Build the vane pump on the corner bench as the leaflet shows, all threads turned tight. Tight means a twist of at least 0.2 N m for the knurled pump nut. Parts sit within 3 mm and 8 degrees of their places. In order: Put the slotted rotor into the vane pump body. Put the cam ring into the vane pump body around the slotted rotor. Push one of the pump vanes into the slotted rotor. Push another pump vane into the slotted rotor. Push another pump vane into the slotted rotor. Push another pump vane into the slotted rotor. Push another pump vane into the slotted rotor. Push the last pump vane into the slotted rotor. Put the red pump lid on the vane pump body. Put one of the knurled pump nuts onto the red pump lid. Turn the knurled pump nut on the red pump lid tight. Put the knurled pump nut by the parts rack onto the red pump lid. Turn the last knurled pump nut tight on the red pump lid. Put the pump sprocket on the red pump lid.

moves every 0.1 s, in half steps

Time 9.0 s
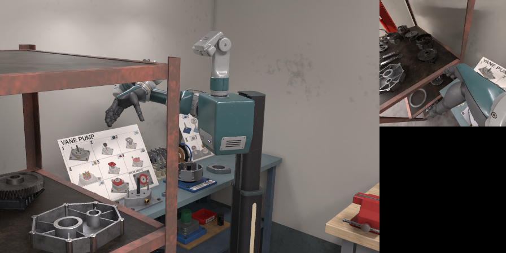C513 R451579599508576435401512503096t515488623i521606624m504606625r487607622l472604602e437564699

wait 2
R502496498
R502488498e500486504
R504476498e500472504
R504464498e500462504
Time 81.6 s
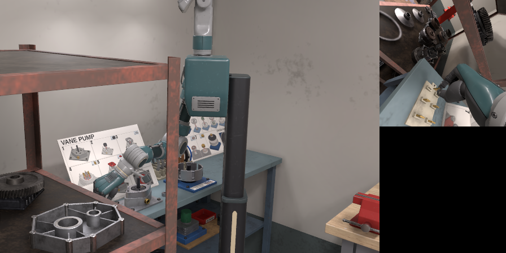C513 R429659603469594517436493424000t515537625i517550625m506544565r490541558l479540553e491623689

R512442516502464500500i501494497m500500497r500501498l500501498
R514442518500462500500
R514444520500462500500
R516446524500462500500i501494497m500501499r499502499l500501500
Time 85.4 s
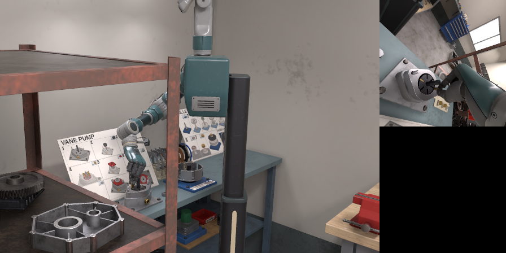C513 R453651642479593471569493428000t516537625i517550625m506545563r490543556l478542551e475594745

R510506500496498498500
R510508502496498498500
R506508500
R502510498
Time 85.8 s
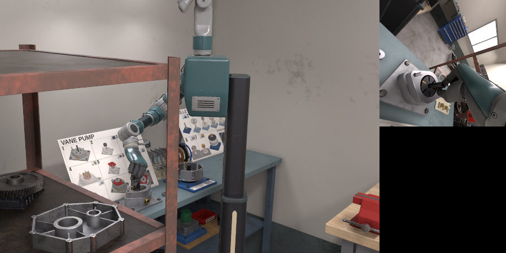C513 R454653642480593468570490429000t516537625i517550625m506545563r490543556l478542551e477594746

R502508498
R502506498
R502504498
hold
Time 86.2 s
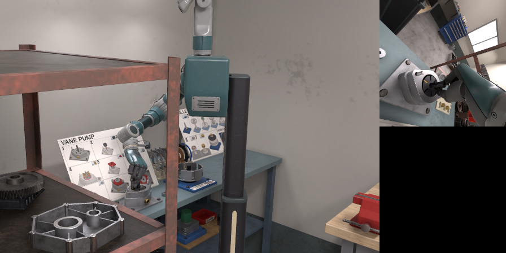C513 R454654642480593468570490429000t516537625i517550625m506545563r490543556l478542551e477595745

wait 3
R502500498
hold
hold
R502502498504500496500
R502504496510500492500t502511496i500496498
R500504496512500490500t501504499i500499500
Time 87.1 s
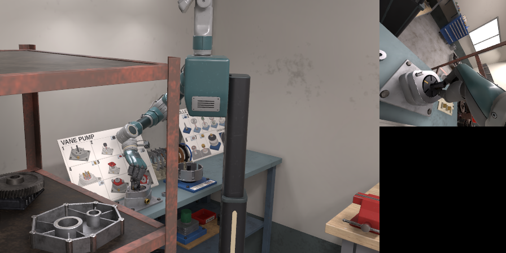C513 R454655642484595472569491429000t515537625i517550625m506545563r490543556l478542551e475595744

R500504496510500492500t500499500i500501500
R502504498506500496500t500499500i500501500
Rt500498500i500502501
R502500500502500500500t501498500
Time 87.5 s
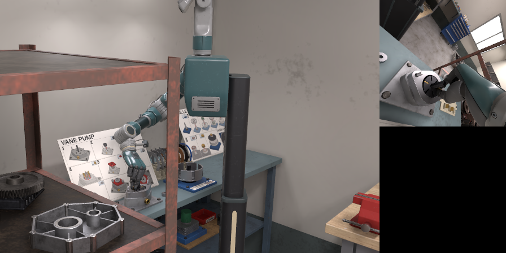C513 R454655642487596476569491428000t515535625i517551625m506545563r490543556l478542551e473595742

R502498498t501495500i499508501m500499502r500499501l500499501
R502488498t501490500i498518501m500499506r500499502l500500503
R502474496500502500500i498513499m500498507r500498506l500499504
R496466492500514500500t500497500i499506499m500499507r500499504
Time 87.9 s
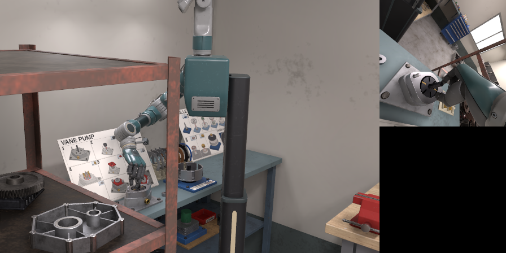C513 R454653642487596476569492428011t516527625i515563627m506544568r490542558l478541554e473595743

R490466484500528502500t500503500i500499499m500499504r500499506l501498505
R484474478500538502500t499505500m500500502r500499505l501498503
R480482472502540502500t499504500m500500502l501499503
R476492470502540502500
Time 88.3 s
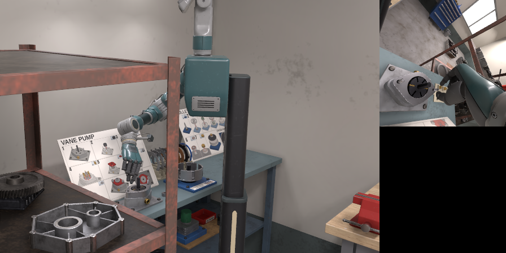C513 R450647638480596482546493412007t515531625i516562626m507543572r490540565l478539558e474595743

R476498468500540504500m500500502r500500501l501500501
R476504468500540504500m500501502
R476508468500540504500
R478512470500540504500
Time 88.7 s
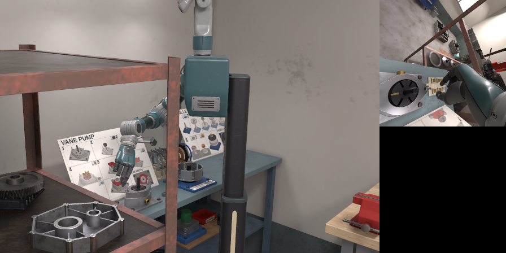C513 R444648633474596488523494403007t515531625i516562626m507543574r490540566l479539559e476601738

R478516470502540504500
R478518470502538502500
R478518470500538504500
R478518472500540504500
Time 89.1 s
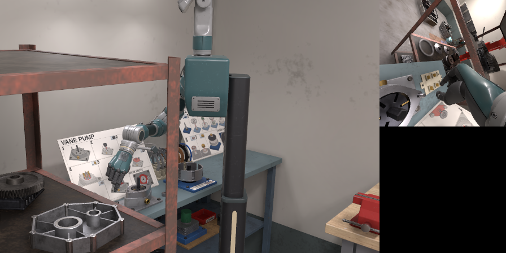C513 R438652627470595498491495401007t515531625i516562626m507544574r490540566l479539559e481609730

R480520474500540504500
R480522474500540504500
R480522472502540504500
R480522472502540506500
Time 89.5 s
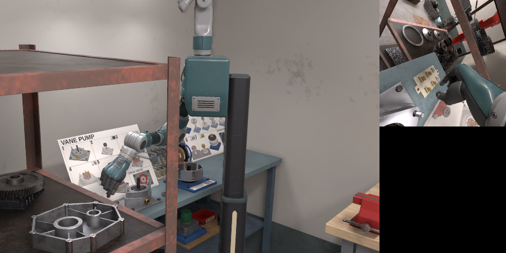C513 R433657622470595507462495408007t515531625i516562626m507544574r490540566l479539559e488618718

R480524472500540506500
R480524474500538504500
R480522474500538504500
R482520478500534504500
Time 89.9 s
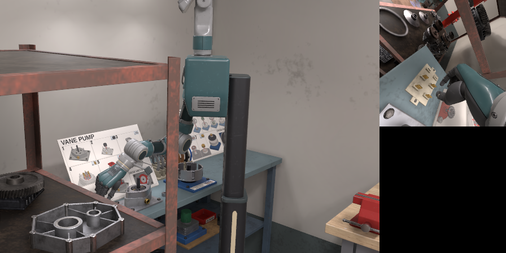C513 R428661617471594516438494422007t515531625i516562626m507544574r490540566l479539559e495624703

R486518480500530504500
R490512486502520504500
R496508492502512502500
hold
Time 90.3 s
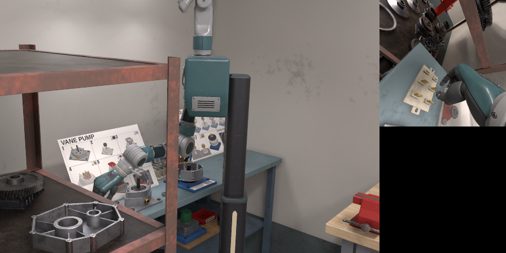C513 R426664615472594521428494431007t515531625i516562626m507544574r490540566l479539559e498625695

R500500498
hold
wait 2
R502506498
R502514498
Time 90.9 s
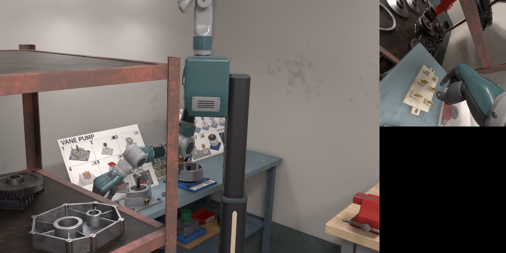C513 R426664615472594520428493431007t515531625i516562626m507544574r490540566l479539559e498625694

R502520498
R500520498t500504500i500496500
R500514496t500506500i500494500
R500508498t500506500
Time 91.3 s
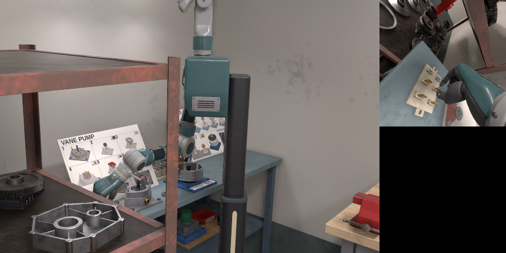C513 R426668615472594520428493431002t515534625i516559626m507544574r490540566l479539559e499626694

R502504498t500506500i501494500
Rt500506500i501494500
Rt500502499
Rt501505498i501495498m500500499r500500499
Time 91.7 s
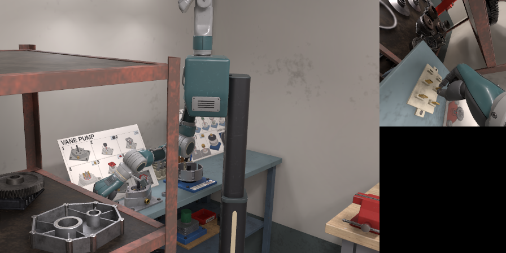C513 R426669615472594520428493431000t515538625i516554626m507544574r490540566l479539559e499626694

Rt501510496i501492496m500500497r500500497l500500498
Rt502512495i502490495
Rm500500497r500500497l501500497
Rt502512496m500500497r500500497
